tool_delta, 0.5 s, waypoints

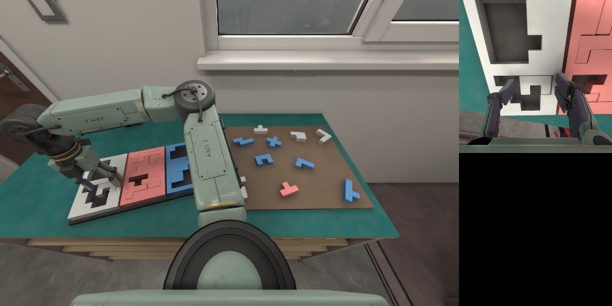R -429 466 256, 3 100 -5, 96 -2 26, 73. Base. Head 0 50. Camera 518, 0 77 64, 100 0 0

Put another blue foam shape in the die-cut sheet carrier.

R494527477500501503480 B500500500 E501500
